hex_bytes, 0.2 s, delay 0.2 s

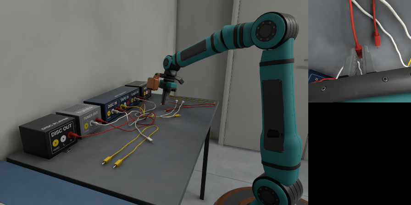R 62 352 1156, -18 98 -12, 56 1 -83, 12. Camera 1198, 0 29 96, 100 -1 0

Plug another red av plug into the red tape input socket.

5A58098718DB7E6BA3FFC
